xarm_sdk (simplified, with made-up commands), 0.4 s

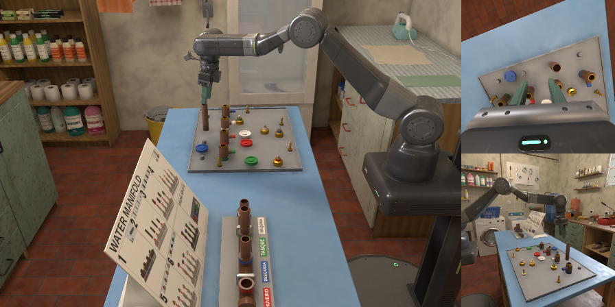R 729 -338 174, 15 -3 -99, -23 -97 0, 42. Base. Camera 602 1077 791, 2 -85 -52, -100 -1 -3
arm.set_servo_cartesian([729.1, -337.7, 173.6, -179.8, -8.8, -13.4])
arm.set_gripper_position(325)
base.move(0.0, 0.0, 0.0)

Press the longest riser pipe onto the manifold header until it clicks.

arm.set_servo_cartesian([740.6, -390.9, 157.2, -179.8, -9.5, -14.6])
